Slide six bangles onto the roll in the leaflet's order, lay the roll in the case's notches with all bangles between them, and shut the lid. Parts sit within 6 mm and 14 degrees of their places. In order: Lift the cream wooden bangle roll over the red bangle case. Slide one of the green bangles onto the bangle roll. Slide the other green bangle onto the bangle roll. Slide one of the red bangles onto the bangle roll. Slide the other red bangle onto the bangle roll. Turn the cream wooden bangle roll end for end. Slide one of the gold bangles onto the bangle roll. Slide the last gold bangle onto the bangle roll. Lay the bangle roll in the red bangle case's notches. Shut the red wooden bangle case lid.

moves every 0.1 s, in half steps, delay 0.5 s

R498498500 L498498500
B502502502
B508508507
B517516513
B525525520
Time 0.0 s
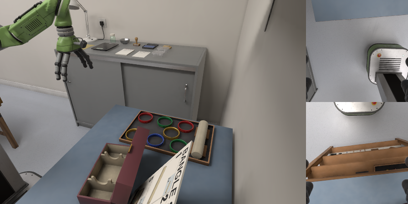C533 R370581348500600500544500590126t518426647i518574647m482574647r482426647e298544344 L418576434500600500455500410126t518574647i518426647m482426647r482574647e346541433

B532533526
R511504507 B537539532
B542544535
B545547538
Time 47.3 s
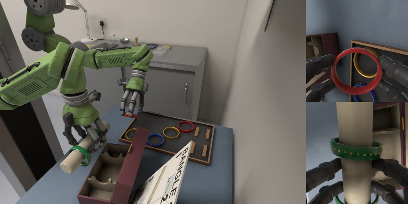C533 R452600351499600499595500467032t518476645i518524645m482524645r482476646e380563361 L477611403478575438525566571056t519535647i518463646m482464647r482536646e414564454

L474488471464500512500
L475486469464500512500t499491499i500513498m500512498r500487498
L473486468464500513500t499489498i500516497m500515497r500483497
L475488469464500513500t499488498i500517497m500517497r500482497
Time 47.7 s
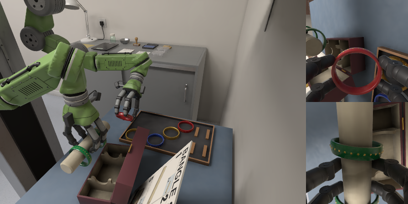C533 R452600351499600499595500467032t518476645i518524645m482524645r482476646e380563361 L472608397473558423519582554056t519535647i518463646m482464646r482536646e412565454

L477492467464500512500t500489498m500516497r500483497
L480496466466500512500t500490498i500515497m500515497r500484497
L483500471473500510500t500491499i500514498m500514498r500486498
L489500479480500507500i500513498m500513498
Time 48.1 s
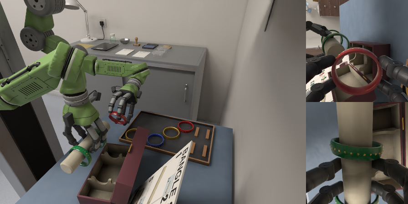C533 R452600351499600499595500467032t518476645i518524645m482524645r482476646e380563361 L466604389469530410510595528056t519535646i518463646m482464646r482536646e411568455

L495500488489500503500t499492499m500512498r500487498
L497500497496500501500i500512498
Lt499493499m500511499r500488498
Li500511499
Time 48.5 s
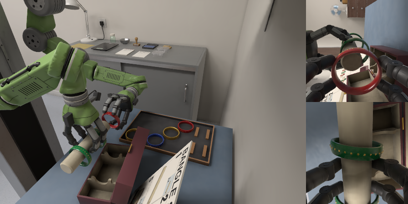C533 R452600351499600499595500467032t518476645i518524645m482524645r482476646e380563361 L462603382467506406502600505056t519535646i518463646m482464646r482536646e412571454

L497498497m500510499r500489498
L489500477500500502500
L483500454498498501500
L479502445
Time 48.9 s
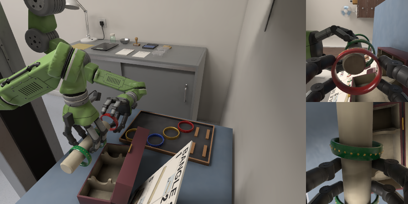C533 R452600351499600499595500467032t518476645i518524645m482524645r482476646e380563361 L462603381467500406500600500056t519535647i518463646m482464646r482536647e413572453

L478504447
L484502459
L489500470t500495499i500509499m500508499r500491499
L493500486t500498500i500503500m500503500r500497500
Lt500501500i500499500m500499500r500501500
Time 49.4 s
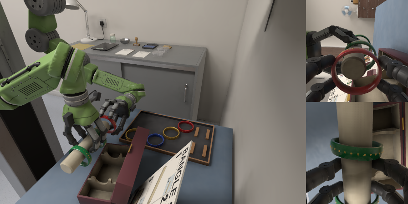C533 R452600351499600499595500467032t518476645i518524645m482524645r482476646e380563361 L460603375468499405499600499057t519535647i518463647m482464647r482536647e411573452

Lt500501500i500499500m500499500r500501500
Lt500502500i500498500m500498500r500502500
L498498500t500502500i500498500m500497500r500502500
Lt500506500i500494500m500494500r500506500
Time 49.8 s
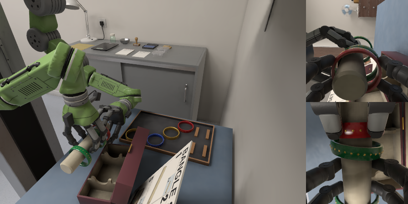C533 R452600351499600499595500467032t518476645i518524645m482524645r482476646e380563361 L457604367468499405499600499057t519535647i518463647m482463647r482536647e411574451

Lt500510500i500491500m500491500r500510500
Li500493500r500508500
hold
L500498506
L509502529
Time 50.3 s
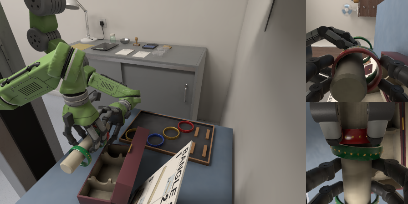C533 R452600351499600499595500467032t518476645i518524645m482524645r482476646e380563361 L457604366468499405499600499062t519538647i518461647m482461647r482539647e411574451

R498498501500498500500 L517504556t500498500i500501500m500502500r500498500
R498498501500482500500 L527504579502500499500t500494500i500507500m500507500r500493500
R498498501500464500500 L538502588507500498500t500498500i500501500m500502500r500498500
R498498500500452500500 L545500573517498496500t500494500i500509500m500509500r500491500
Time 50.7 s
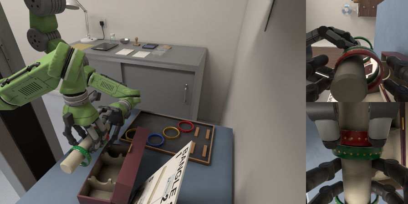C533 R452600351499600499595500467032t518476645i518524645m482524645r482476646e380563361 L457604366468499405500600499079t519548647i518453647m482453647r482547647e411574451

R498498500500446500500 L550502548528494495500t500502500i500498500m500498500r500502500
R498498500500438500500 L552502532535492492500
R498498500500430498500 L551502525537492491500
R498500500500420500500e500500500 L552502523537492491500
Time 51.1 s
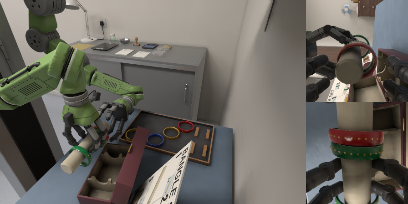C533 R452600351499600499597501476032t518476645i518524645m482524645r482476646e380563361 L462605379468500405500600500073t519544647i518456647m482456647r482544647e413573453

R498498501500412500500 L552504523537492491500
R498498501500404500500e502500500 L551504525537490491500
R498498500500396500500e500504500 L549502525537490493500e521476497
R498498500500390500500 L550502523537490493500
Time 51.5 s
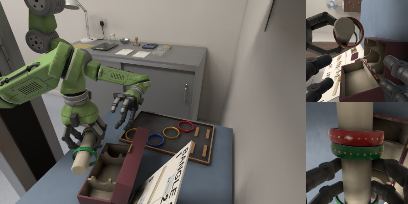C533 R452600351499600499599501511032t518476645i518524645m482524645r482476646e379561361 L471606388472517406503598517072t519545647i518457647m482457647r482543647e415571455

R498496500500388500500e500496500 L550502521537492491500
R498500501500390502500e500502498 L550506523537492491500
R498498500500392500500e502504499 L550504523537492491500
R498498500500398500500 L550504523537490491500
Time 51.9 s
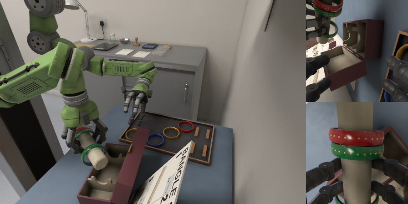C533 R452600351500600499574500568032t518476646i518524645m482524645r482476646e379561362 L483608394479543412507590543075t519546647i518455647m482455647r482545647e419569455

R498498500500406500500 L550504523537490491500
R498498501500416500500 L550502521537492491500
R498498501500424500500 L550504521537492491500
R498498500500434500500 L548506521537490491500
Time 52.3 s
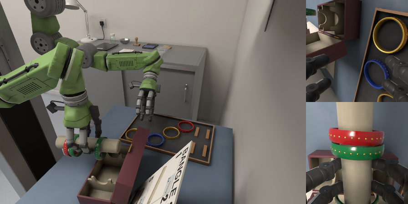C533 R452600351500600500493500600032t518476646i518524645m482524645r482476646e379561361 L495610400488568428508573568075t519546647i518455647m482455647r482545647e427564453

R498498500500442500500 L548506521537490491500
R498498500500448500500 L550506521537490491500
R496498501500456500500 L550506521537492491500
R496498501500474500500 L548506521537492491500
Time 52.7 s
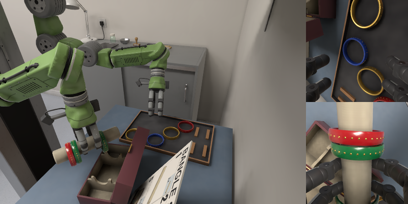C533 R452601351500600500433500574032t518476646i518524645m482524645r482476646e378558362 L507611405496585448507552585075t519546647i518455647m482455647r482545647e434561450

L548506521537492491500
R498498500500498500500 L548506521537490491500
L548506521537492491500
L539506516531494491500
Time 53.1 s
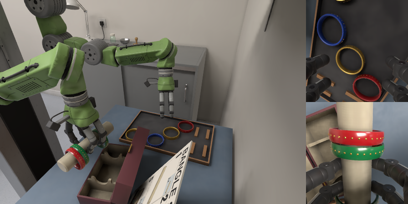C533 R452600351500600500410500544032t518476646i518524645m482524645r482476646e378557362 L516613410503595469503531595075t519546647i518455647m482455647r482545647e439558446

Re508530500 L528504511522496493500
R498498501 L513502507511496497500
Re509530498 L501500504505498497500
Re509530498
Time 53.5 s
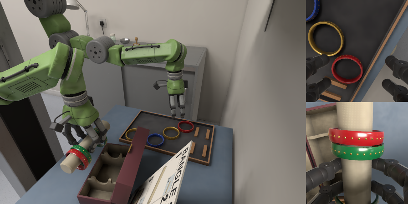C533 R452600351500600500406500533032t518476646i518524645m482524645r482476646e378557362 L529615416510600499498501600075t519546647i518455647m482455647r482545647e450553439

Re509530498
Re509530498
hold
L499500498
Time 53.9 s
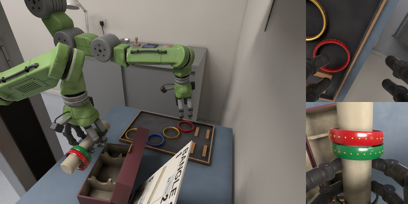C533 R452600351500600500406500533032t518476646i518524645m482524645r482476646e378557362 L535616418513598513494488599075t519546647i518455647m482455647r482545647e453552436

R499498498
Re509530498 L498500500
Re509530498
Re508530500
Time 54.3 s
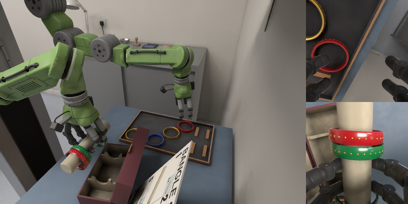C533 R452600351500600500406500533032t518476646i518524645m482524645r482476646e378557362 L535616419513598514494487599075t519546647i518455647m482455647r482545647e453552436

Re508530500
hold
hold
L502526500
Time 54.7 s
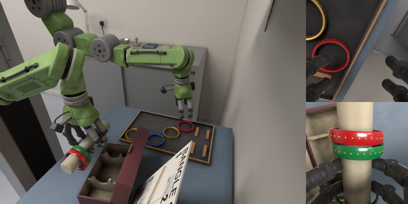C533 R452600351500600500406500533032t518476646i518524645m482524645r482476646e378557361 L535616418513598514494487599075t519546647i518455647m482455647r482545647e453552436

L506552501
L506560500
L503550495
L501530482
L499508471
L498494468
L497486472498500500500
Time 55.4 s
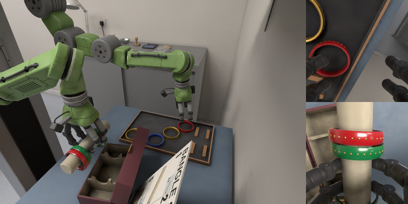C533 R452600351500600500406500533032t518476646i518524645m482524645r482476646e378557361 L536622418513598514494487599075t519546647i518455647m482455647r482545647e455553435

L499478471494500500500i500499500
L500476467488500499500
L499492463482500498500
L499512463482500499500
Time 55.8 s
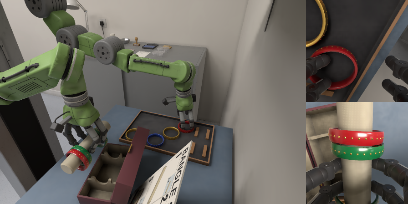C533 R452600351500600500406500533032t518476646i518524645m482524645r482476646e378557361 L537629414513598514494487599075t519546647i518455647m482455647r482545647e457553432

L498526475487500501500
L498528491
Rm500457476r500542478 L498520501
hold
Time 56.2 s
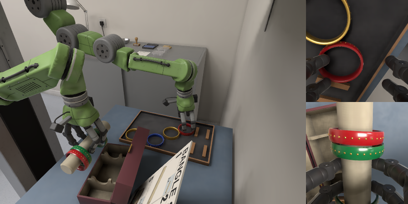C533 R452600351500600500406500533032t518476646i518524645m482524645r482476646e378557361 L537625408513599510494491599075t519546647i518455647m482455647r482545647e458551431

hold
Lt500497500i500503500m500503500r500497500
Lt500492500i500509500m500508500r500492500
Lt500495500
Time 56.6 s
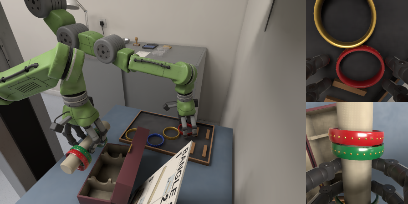C533 R452600351500600500406500533032t518476646i518524645m482524645r482476646e378557361 L537630402513599501494500600075t519546647i518455646m482455647r482545647e459552431

Lt500481497i500529495m500527495r500473495
Lt500468491i500544485m500543485r500457485
Lt500465489i500547481m500546481r500455481
L495496503t499472492i500541486m500537486r500463486
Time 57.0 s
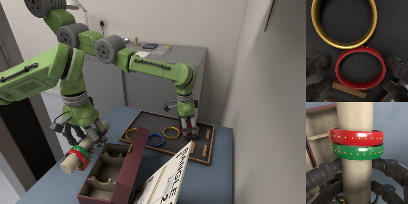C533 R452600351500600500406500533032t518476646i518524645m482524645r482476646e378557361 L537630402513599500494501600075t519545647i518454646m482456647r482544647e459552431

L495470503t499479495i500533491m500529491r500472491
L491440502496500499500t499486498i500523496m500518496r500482496
L472434497485504502500t499493499i500512499m500507499r500492499
L448448493474508506500t499497500i500508500m500503500r500497500
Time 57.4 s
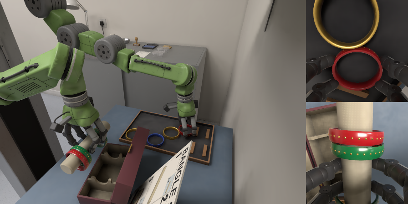C533 R452600350500600500406500533032t518476646i518524645m482524645r482476646e378557361 L537630402514599500494501600057t519536646i518463646m482467646r482533646e459552431

L436466492467510508500t499494499i500511498m500506499r500493499
L434478492463510509500t499490499i500518497m500512498r500488498
L435484490462510511500t499486497i500522495m500517496r500482496
L435486490462510511500i500523495m500517496
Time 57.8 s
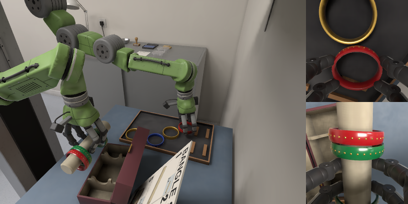C533 R452600351500600500406500533032t518476646i518524645m482524645r482476646e378557361 L536623402514599498495503600058t519537646i518463646m482467646r482533646e455552433

L435486490460512511500i500521495m500516496
L433486489461512509500t500488498i500519497m500514497r500484497
L433484489461512509500i500518497m500513497r500486497
L433486489460512511500t500489498i500517497m500512497
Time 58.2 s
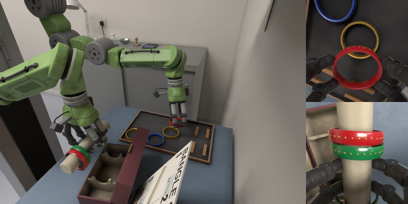C533 R452600351500600500406500533032t518476646i518524645m482524645r482476646e378557361 L523616400508596474501526597059t519537646i518463646m482467646r482534646e443557441

L435486488460510511500m500512498r500487498
L433488487463510509500i500516497
L433488487463512509500
L435486488461512509500
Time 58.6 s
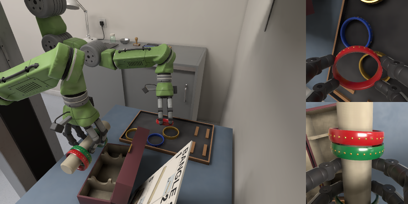C533 R452600351500600500406500533032t518476646i518524645m482524645r482476646e378557361 L511614397501588452505548587058t519537646i518463646m482467646r482534646e436561446

L433486487460512511500
L433488487460512511500
L433488487461510509500t499490499m500511498
L433488487461510509500
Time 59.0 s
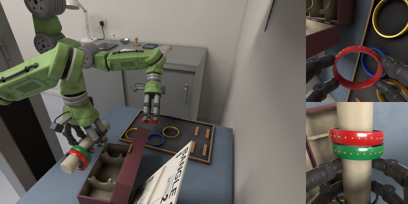C533 R452600351500600500406500533032t518476646i518524645m482524645r482476646e378557361 L497611394492571430507570571058t519537646i518463646m482467646r482534646e426565451

L433488487461512509500
L436488486461512509500i500517497
L441490481461510509500
L449494475463510509500
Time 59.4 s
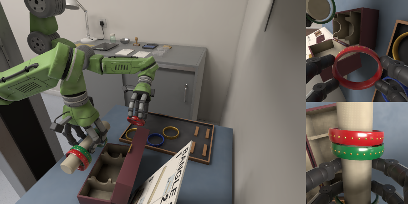C533 R452600351500600500406500533032t518476646i518524645m482524645r482476646e378557361 L484608390482549415507587549058t519537646i518463646m482467646r482534646e419568454

L464496470471510507500
L478498472480506505500
L490500483489504501500
hold
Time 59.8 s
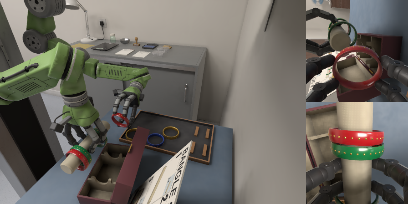C533 R452600351500600500406500533032t518476646i518524645m482524645r482476646e378557361 L470604387474523406504597523059t519537647i518463646m482467646r482534646e412571455

L498498501498500500500
hold
hold
hold
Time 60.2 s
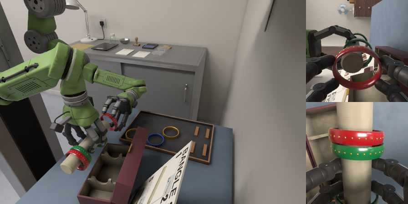C533 R452600351500600500406500533032t518476646i518524645m482524645r482476646e378557361 L462603381467501405500600501059t519537647i518463646m482467646r482534646e412574453

hold
L494498476
L491496454
L485498445
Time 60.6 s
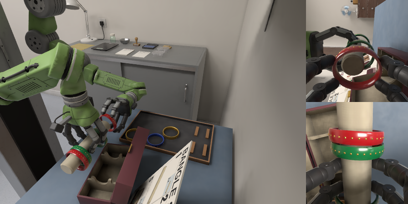C533 R452600351500600500406500533032t518476646i518524645m482524645r482476646e378557361 L462603381467500406500600500059t519537647i518463646m482467646r482534646e412574453

L482502448
L484502459
L488500472t500492499i500512498m500508499r500491498
L493500486t500497500i500504500m500503500r500497500
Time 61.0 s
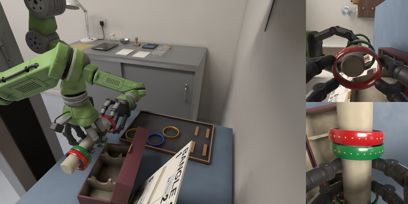C533 R452600351500600500406500533032t518476646i518524645m482524645r482476646e378557361 L461603378467499406500600499059t519537647i518463646m482467646r482534646e412574453

Lt500501500i500499500m500499500r500501500
Lt500501500i500499500m500499500r500501500
Lt500502500i500498500m500498500r500502500
L498498501t500502500i500498500m500498500r500502500
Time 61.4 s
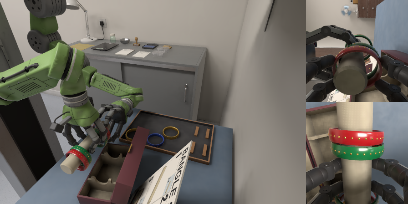C533 R452600351500600500406500533032t518476646i518524645m482524645r482476646e378557361 L458603367467500406500600499059t519538647i518463646m482467646r482534646e412575451

Lt500506500i500495500m500493500r500507500
Lt499509500i500491500m500488500r500512500
Li500493500r500510500
Lt499503500r500506500
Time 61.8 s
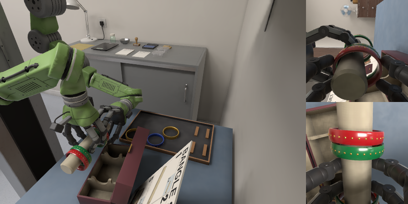C533 R452600351500600500406500533032t518476646i518524645m482524645r482476646e378557361 L458603366467500406500600500062t519539647i518461647m482465647r482536647e412575450

L499500504
L508502527t500499500
R498498501500502500500 L517502554502500500500i500501500m500501500
R498498501500518500500 L527502579t500495500i500507500m500507500r500493500
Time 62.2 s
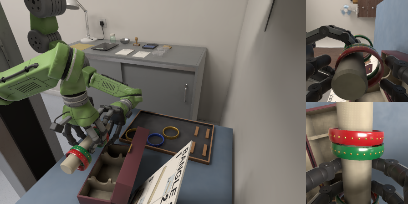C533 R452600351500600500406500533032t518476645i518524645m482524645r482476646e378557361 L458603367467500406500600500078t518548647i518454647m482455647r482546647e411575451

R498498501500536500500 L536502587504500499500t500498500i500501500m500501500r500499500
R500498502498548500500 L541504566517498496500t500494500i500508500m500508500r500492500
R500498502500554500500 L545504536531496493500t500501500i500497500m500497500r500502500
R498498500500562498500 L545504518537496493500
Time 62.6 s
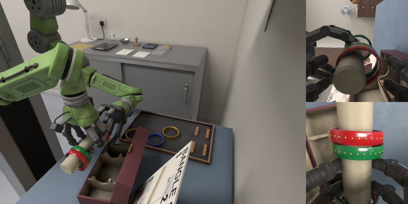C533 R452600351500600500406500533032t518476646i518524645m482524645r482476646e378557361 L459604370467500406500600500079t518548647i518453647m482453647r482547647e412575451

R496500499500570498500 L545504511537494493500i500496500
R496498499500580500500 L543506509537494493500i500498500
R498498500500588500500 L543506511537494493500
R500498500500596500500 L543506511537494493500
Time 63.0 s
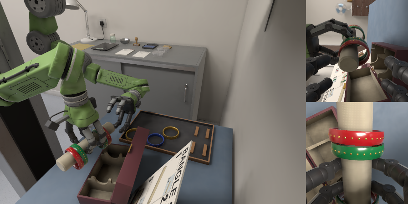C533 R452600351500600500421500561032t518476646i518524645m482524645r482476646e379559361 L469605386469512406502599512069t518543647i518458647m482459647r482542647e415573454

R500498502500604500500e506508500 L541506508537494493500
R498498501500608500500e504498501 L541506508537494493500
R496498501500612500500e502496500 L543504509537494491500
R498498500500610500500e504498501 L541506508537494491500
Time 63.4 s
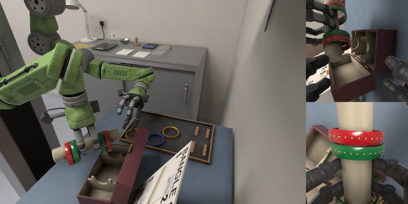C533 R452600351501600500459500591032t518476646i518524645m482524645r482476646e379562361 L477607388473534410505594534076t518546647i518454647m482454647r482546647e418571454

R498498500500608500500e504498501 L542506506537494493500
R498498500500602500500e502498500 L542508506537494493500
R498498501500594498500e500498500 L541508508537494491500
R498498501500584498500 L541508508537494491500
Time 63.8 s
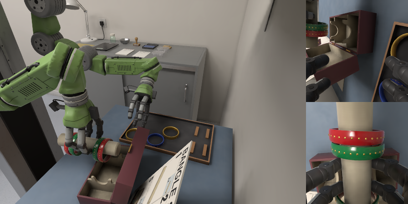C533 R452600351500600499543501590032t518476646i518524645m482524645r482476646e380564361 L488610390479561423507579561076t518546647i518454647m482454647r482546647e425567451

R498498501500576500500e504502501 L541506508537492493500
R498498500500568500500e504496499 L542506506537492493500
R498498500500558500500 L542508506537494493500
R498498500500552500500e502498500 L542508506537494491500
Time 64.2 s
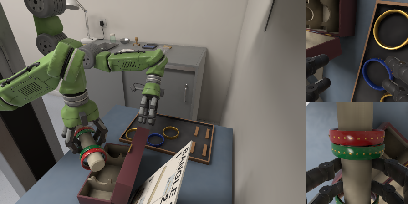C533 R452600351500600499593500537032t518476646i518524645m482524645r482476646e380564361 L497612392486580441508560579076t518546647i518454647m482454647r482546647e431563448

R498498500500544500500 L542508506537494491500
R498498501500526498500 L542508506537494491500
L540508506535494492500
L532506504531496493500
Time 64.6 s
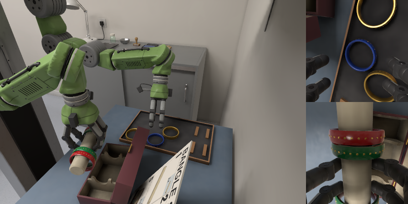C533 R452600351499600499600500493032t518476646i518524645m482524645r482476646e380564361 L506614394491592461506540592076t518546647i518454647m482454647r482546647e437560444

R498498500500500500500 L522504503522496493500
L510500502511498497500
hold
L498498501500500498500
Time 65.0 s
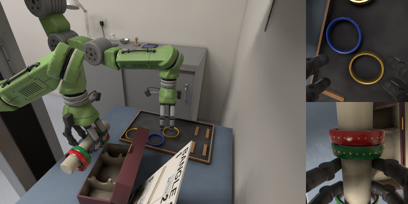C533 R452600351500600500594500467032t518476646i518524645m482524645r482476646e380565361 L516617397497599489504511599076t518546647i518454647m482454647r482546647e447554434

hold
L498500501
hold
hold
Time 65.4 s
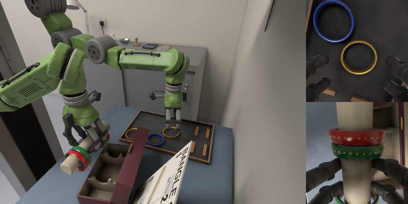C533 R452600351500600500594500467032t518476646i518524645m482524645r482476646e380565361 L520617397499600500502501600076t518546647i518454647m482454647r482546647e450552431

hold
L497498503
hold
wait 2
L498520501t500501500i500499500m500499500r500501500
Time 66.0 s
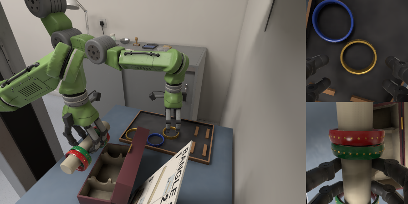C533 R452601351500600500594500467032t518476646i518524645m482524645r482476646e380565361 L520618397500600500502500600076t518546647i518454647m482454647r482546647e450552431

L498544501
L498552501
L498542501500500500500
L496534501
L498528501
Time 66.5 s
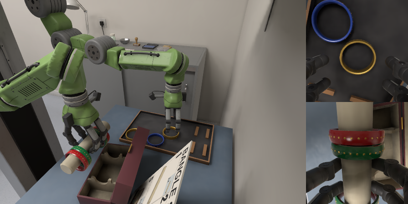C533 R452600351500600500594500467032t518476646i518524645m482524645r482476646e380564361 L520618398500600500502500600076t518546647i518454647m482454647r482546647e450553431

L498516501
hold
hold
Lt500497500i500503500m500503500r500497500
